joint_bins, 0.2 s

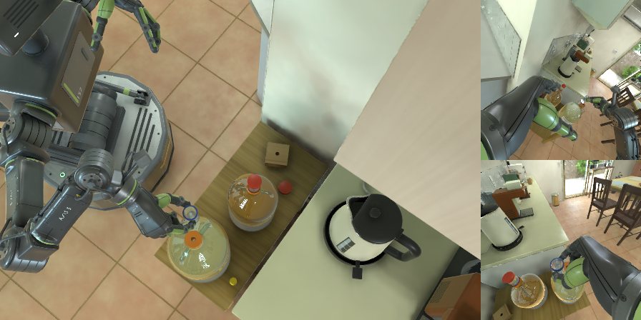R joints 123 63 -77 101 70 -99 104, 504 -356 390, 55 33 -77, 49 -87 -3, 15, tips 15 26 124, 15 66 125, 7 45 63, -10 43 56, -22 42 51. L joints 125 16 -45 103 -101 97 -45, 321 -73 542, 19 -88 -43, -96 -25 10, 96, tips 15 12 123, 21 -106 124, 4 -106 125, -13 -107 122, -28 -104 102. Torso joints 42. Base. Camera 653 -532 1399, -6 30 -95, 98 20 0

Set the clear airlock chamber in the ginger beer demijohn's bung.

129 140 130 125 127 132 113 0 128 128 128 128 128 128 128 128 128 128 128 128 128 128 128 128 128 128 129 128 128 128 255 128 128 128 128 128 128 128 128 128 128 128 128 128 128 128 129 128 128 128
